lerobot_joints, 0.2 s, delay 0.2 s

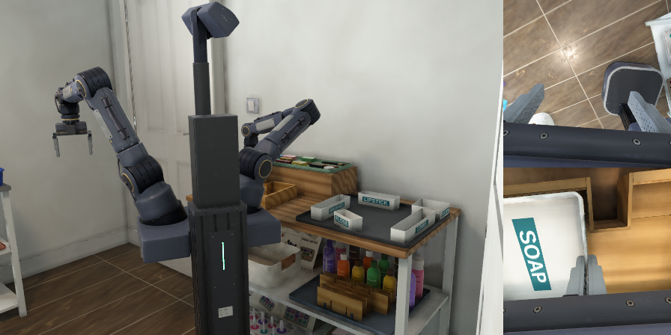R joints -120 -42 -111 106 -62 73 89, 428 -315 93, 0 0 -100, -84 -54 0, 2. L joints 19 9 -3 83 -18 82 -20, 400 436 275, 0 0 -100, 0 -100 0, 110. Torso joints 484. Base. Camera -1397 293 552, 93 -31 -21, -32 -95 -2
{"right_j1.pos": -119.7, "right_j2.pos": -41.7, "right_j3.pos": -111.4, "right_j4.pos": 105.9, "right_j5.pos": -62.4, "right_j6.pos": 73.4, "right_j7.pos": 88.5, "right_grip.pos": 2, "left_j1.pos": 18.6, "left_j2.pos": 8.6, "left_j3.pos": -2.9, "left_j4.pos": 82.5, "left_j5.pos": -18.3, "left_j6.pos": 81.7, "left_j7.pos": -20.0, "left_grip.pos": 100, "t1.pos": 484.2, "forward.pos": 0.0, "left.pos": 0.0, "turn_left.pos": 0.0}

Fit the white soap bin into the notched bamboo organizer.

{"right_j1.pos": -119.7, "right_j2.pos": -43.2, "right_j3.pos": -112.9, "right_j4.pos": 106.7, "right_j5.pos": -64.4, "right_j6.pos": 71.7, "right_j7.pos": 89.3, "right_grip.pos": 0, "left_j1.pos": 18.6, "left_j2.pos": 8.6, "left_j3.pos": -2.9, "left_j4.pos": 82.5, "left_j5.pos": -18.3, "left_j6.pos": 81.7, "left_j7.pos": -20.0, "left_grip.pos": 100, "t1.pos": 484.3, "forward.pos": 0.0, "left.pos": 0.0, "turn_left.pos": 0.0}
